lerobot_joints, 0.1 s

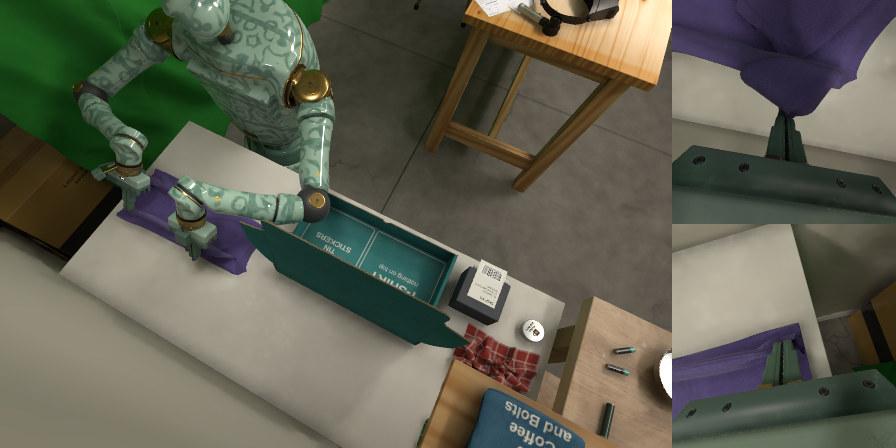R joints 80 36 -69 117 76 -114 -72, 590 -144 814, 57 -2 -82, -1 -100 1, 2. L joints 94 33 -65 100 102 -121 -79, 630 155 890, 40 0 -92, 0 100 0, 2. Torso joints 166. Base. Camera 756 622 1864, -36 -17 -92, -47 88 2
{"right_j1.pos": 79.8, "right_j2.pos": 36.3, "right_j3.pos": -68.7, "right_j4.pos": 117.3, "right_j5.pos": 75.7, "right_j6.pos": -114.3, "right_j7.pos": -72.0, "right_grip.pos": 2, "left_j1.pos": 94.1, "left_j2.pos": 32.6, "left_j3.pos": -65.0, "left_j4.pos": 100.3, "left_j5.pos": 101.7, "left_j6.pos": -121.0, "left_j7.pos": -79.5, "left_grip.pos": 2, "t1.pos": 166.1, "forward.pos": 0.0, "left.pos": 0.0, "turn_left.pos": 0.0}

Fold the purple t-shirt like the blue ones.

{"right_j1.pos": 80.0, "right_j2.pos": 36.2, "right_j3.pos": -68.6, "right_j4.pos": 116.9, "right_j5.pos": 75.8, "right_j6.pos": -114.2, "right_j7.pos": -72.3, "right_grip.pos": 2, "left_j1.pos": 93.9, "left_j2.pos": 30.3, "left_j3.pos": -64.2, "left_j4.pos": 94.8, "left_j5.pos": 100.0, "left_j6.pos": -119.9, "left_j7.pos": -83.7, "left_grip.pos": 0, "t1.pos": 166.1, "forward.pos": -0.1, "left.pos": -0.1, "turn_left.pos": 0.0}
